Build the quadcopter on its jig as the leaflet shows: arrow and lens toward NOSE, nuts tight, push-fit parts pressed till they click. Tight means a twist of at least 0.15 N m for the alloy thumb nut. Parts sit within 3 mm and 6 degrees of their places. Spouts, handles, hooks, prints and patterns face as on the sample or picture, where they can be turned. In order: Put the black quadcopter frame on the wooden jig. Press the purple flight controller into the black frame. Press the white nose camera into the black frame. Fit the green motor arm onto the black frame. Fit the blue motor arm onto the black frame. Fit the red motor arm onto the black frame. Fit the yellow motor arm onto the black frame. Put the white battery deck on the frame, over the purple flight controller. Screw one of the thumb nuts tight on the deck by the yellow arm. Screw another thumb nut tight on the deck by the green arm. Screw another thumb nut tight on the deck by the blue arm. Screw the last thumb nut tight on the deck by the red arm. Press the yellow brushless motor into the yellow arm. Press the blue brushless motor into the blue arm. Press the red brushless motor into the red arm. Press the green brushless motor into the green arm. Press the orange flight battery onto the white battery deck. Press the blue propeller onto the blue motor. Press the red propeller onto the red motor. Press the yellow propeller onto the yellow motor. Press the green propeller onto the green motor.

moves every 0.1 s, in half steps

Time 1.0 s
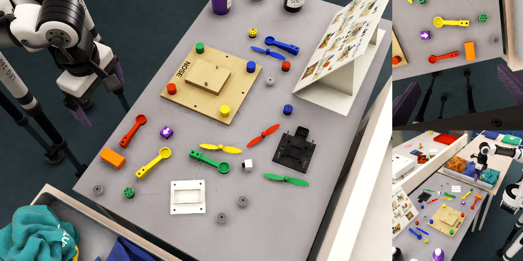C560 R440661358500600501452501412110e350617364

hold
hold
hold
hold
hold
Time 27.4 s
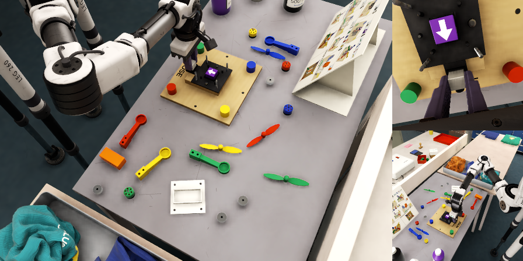C560 R480712425500600500452500412020e434632350

R501534498
hold
hold
R501536498
R501538498
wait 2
R501520498
R501504498500500500510
R501500498
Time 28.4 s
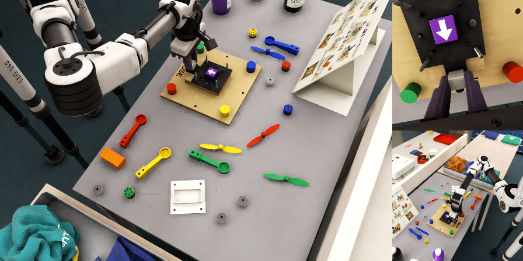C560 R480712425499600501452500412020e434633350

hold
R500500500500500500500
R500498500
R500480500
R500458496500498500496
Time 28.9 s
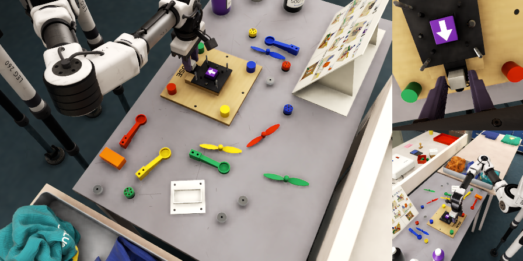C560 R480711425499600501452500412030e433632350

R501444474e463470494
R502440448e440470488
R503456413500498500500e416490477
R506478386e406506474
R506500373500498500500e411518479
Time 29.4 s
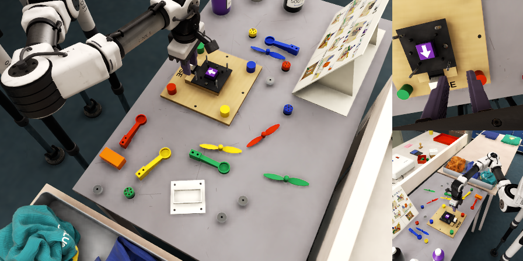C560 R481698407500600501454501411026e415628346

R507516371500498500500e422524484
R507526371499498502500e435526488
R506530373497496501500e447526491
R505532379e457526493
R505534390e471524496
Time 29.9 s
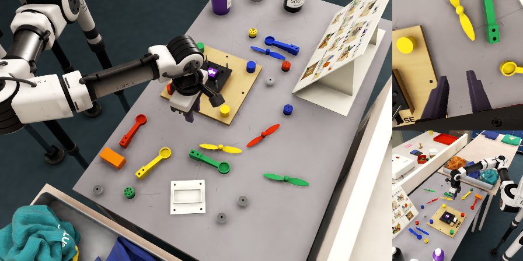C560 R483705373499600501456501410026e398635343

R505534408500498500500e482524496
R506534426e486522496
R503532451
R502528472498500499500
R501518487
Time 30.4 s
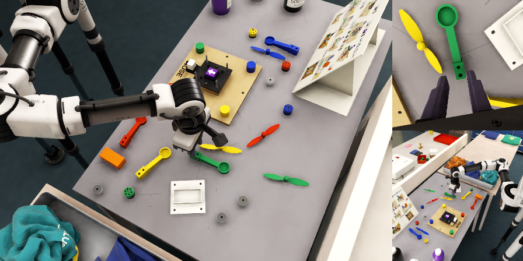C560 R484714356499600501457501410026e395641342

hold
hold
hold
R500512500
R500524500
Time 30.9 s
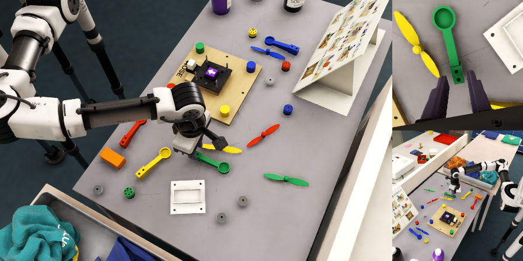C560 R484716355500600501457500410026e395642342

R502530501
R502528501
R500522500
R500516500
R500510500
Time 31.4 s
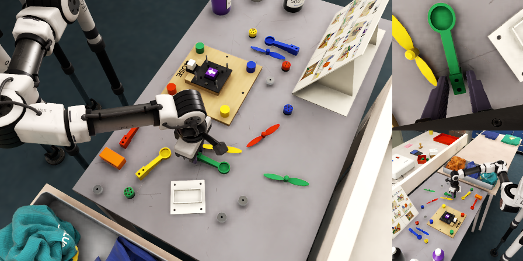C560 R484722355500600501457501410026e396646341

hold
hold
R500500500500500500473
hold
hold
hold
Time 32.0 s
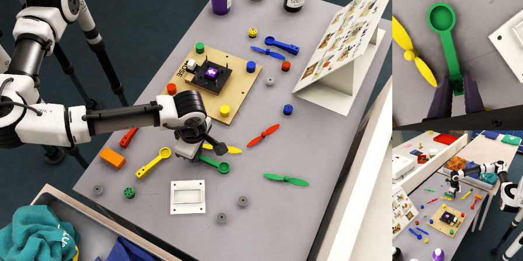C560 R484722355500600501457501410016e396646341

hold
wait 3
R500482500500498500500e497486501
R500464504500496500500e501474503
R502450523500486500500e501470503
R504444544500472500500e507472503
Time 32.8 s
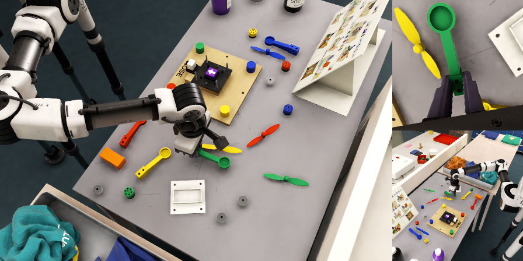C560 R484716357500600501462501408015e396641342

R507444565500452500500e516474503
R510446579500436500500e527476504
R511448591500422500500e535476505
R511450595502410501500e546484506
R511454595501404503500e549492503
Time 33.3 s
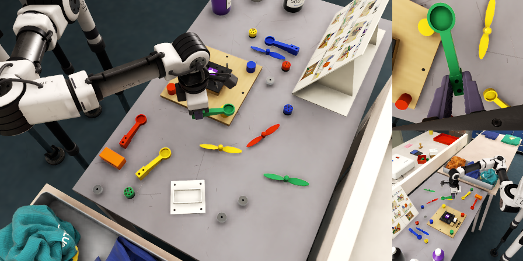C560 R487701379500600501524501403015e404635343

R512460594500402500500e555496505
R510476593500402500500e557502506
R510492593500402500500e564506510
R512502594502402501500e571512513
R512504594502404501500e578514518
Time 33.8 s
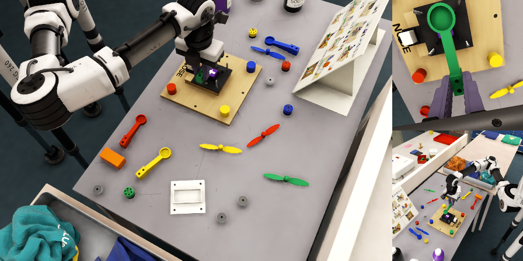C560 R490695404499600500592501461015e421636345

R510508593500412500500e579512524
R510512588501424498500e574514525
R509516575501442498500e565516526
R508520559500458500500e553514523
R506524536500476500500e534512516
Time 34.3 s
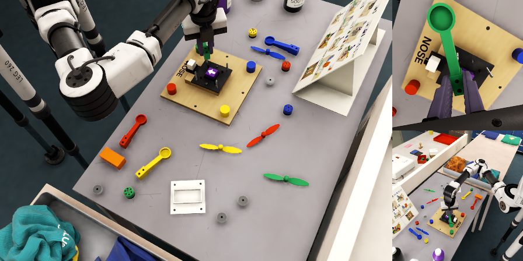C560 R492699425499600500597501524015e440639352

R501526516502490501500
R500516504
R500506500
hold
hold
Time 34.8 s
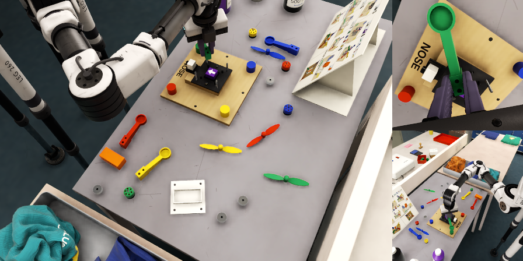C560 R492703427499600501596501528015e442641352

R500504500
R498506499
R498510499
R500514500
hold
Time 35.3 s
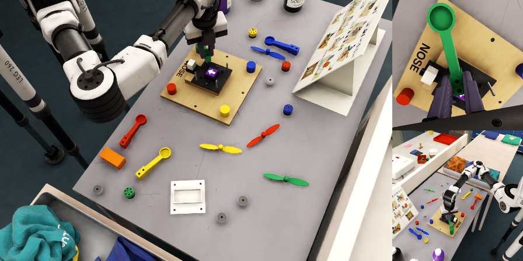C560 R492705427499600501596501528015e442643352

hold
R501500498
hold
R500502500
R500510500
R500518500
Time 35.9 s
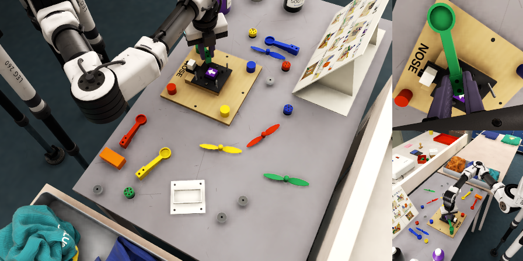C560 R492707427499600501596501528015e442643352

R500524500
R500526500
R500522500
R500516500
R500512500e500496500
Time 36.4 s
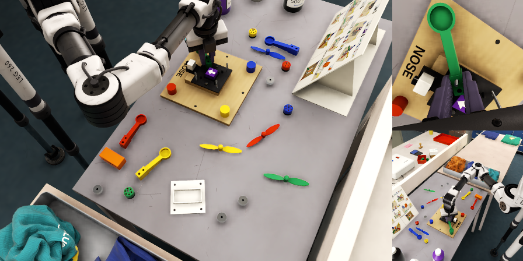C560 R492713427499600501596501528015e442647352

R500510500498500499500e502494501
R500506500
hold
hold
R500502500
R500500500500500500510
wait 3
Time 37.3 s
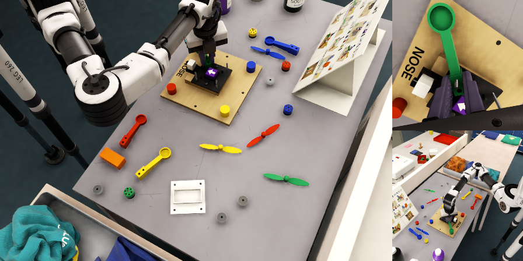C560 R492713427499600501596500528017e442646352

hold
hold
R501496498
R500478500
R502458501500498500505
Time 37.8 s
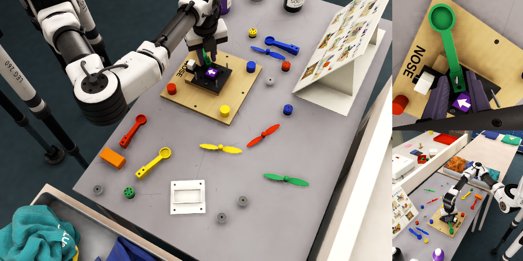C560 R492710427499600501596500528025e442645352

R518442504500494500500
R540440510500490500500
R575460519500480500500e552478535
R606486527500470500500
R622504532500464500500
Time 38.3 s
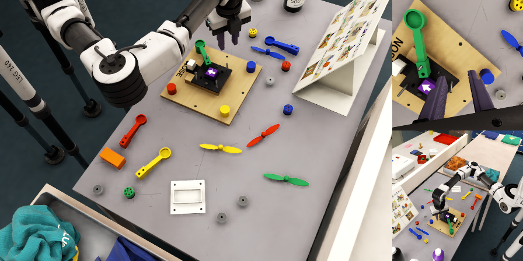C560 R511700432499600501589501545030e452641359

R626514532500458500500
R626520532498456499500e576518573
R623526530499456497500e573512580
R617530528499460497500
R609532526501466498500
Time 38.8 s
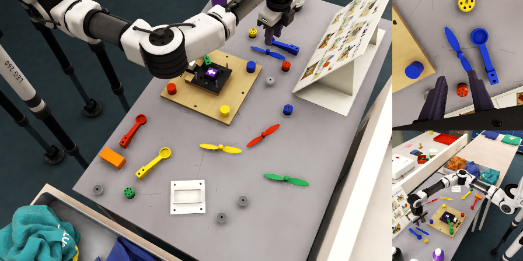C560 R543706439498600500566501575030e473645379

R591534522501474498500
R574534517499482497500
R550532510499488497500
R530530507
R514520502501498498500
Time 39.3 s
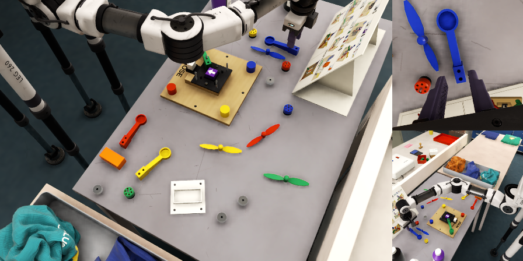C560 R558715443498600500556501583030e482652395

R504508500
hold
hold
R501514498e502500501
R503526499498502499500
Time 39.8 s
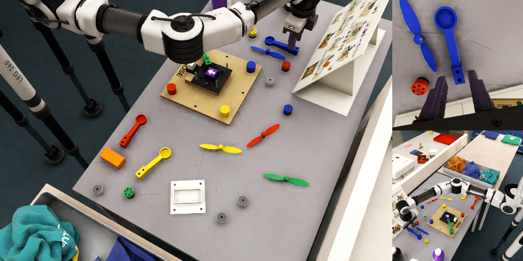C560 R558717443499600500556501583030e482652395

R500530500
R499528502
R500522500
R500516500
hold
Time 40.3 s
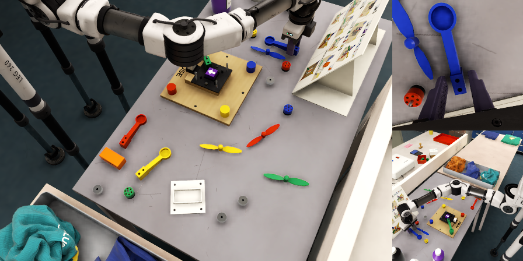C560 R558723443499600499556501583030e482655395

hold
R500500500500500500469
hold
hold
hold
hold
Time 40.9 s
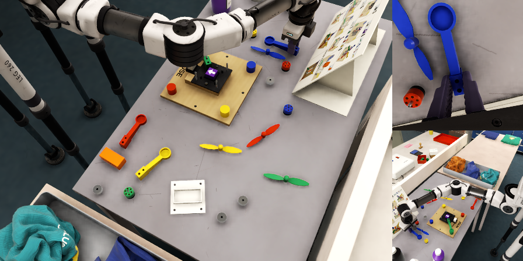C560 R558723443499600499556501583016e482656395

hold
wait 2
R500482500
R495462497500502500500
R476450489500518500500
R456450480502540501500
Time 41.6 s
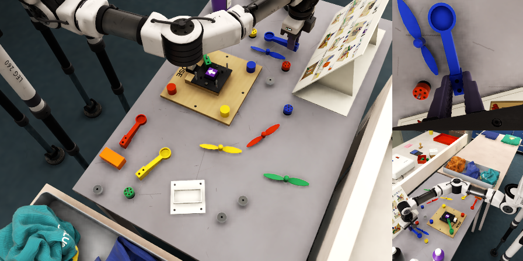C560 R556716442500600499561501580016e481653392

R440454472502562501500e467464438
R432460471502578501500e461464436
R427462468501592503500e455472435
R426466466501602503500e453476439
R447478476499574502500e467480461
